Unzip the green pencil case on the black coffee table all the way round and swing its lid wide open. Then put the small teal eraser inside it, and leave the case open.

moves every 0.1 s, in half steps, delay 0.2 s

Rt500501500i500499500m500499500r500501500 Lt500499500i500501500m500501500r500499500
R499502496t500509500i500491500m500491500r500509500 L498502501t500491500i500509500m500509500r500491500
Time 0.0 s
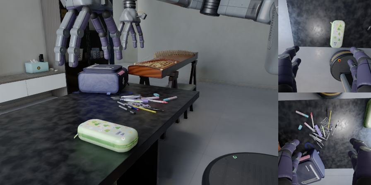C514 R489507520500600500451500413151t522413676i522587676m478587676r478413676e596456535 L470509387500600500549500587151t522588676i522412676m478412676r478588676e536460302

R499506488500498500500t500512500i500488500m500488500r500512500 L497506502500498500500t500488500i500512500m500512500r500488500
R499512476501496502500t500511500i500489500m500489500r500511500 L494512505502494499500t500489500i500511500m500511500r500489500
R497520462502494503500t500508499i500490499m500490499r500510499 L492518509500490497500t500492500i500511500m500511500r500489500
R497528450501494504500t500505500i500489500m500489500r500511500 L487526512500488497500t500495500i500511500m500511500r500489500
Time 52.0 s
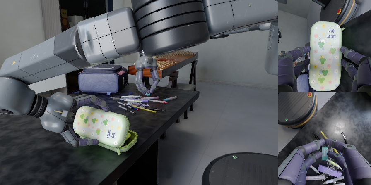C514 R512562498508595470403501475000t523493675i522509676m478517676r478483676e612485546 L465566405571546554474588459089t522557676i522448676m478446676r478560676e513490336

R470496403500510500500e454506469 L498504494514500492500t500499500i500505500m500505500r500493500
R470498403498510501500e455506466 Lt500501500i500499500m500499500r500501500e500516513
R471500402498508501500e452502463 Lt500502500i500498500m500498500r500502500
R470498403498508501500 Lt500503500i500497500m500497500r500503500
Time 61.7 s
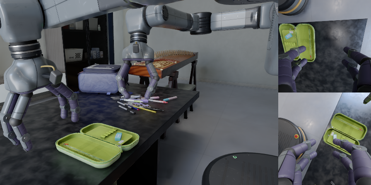C514 R500545420498595469400500507050t522465676i522535676m478535676r478465676e578480517 L444551369507599512447514416115t522567676i522433676m478433676r478567676e531475305

done
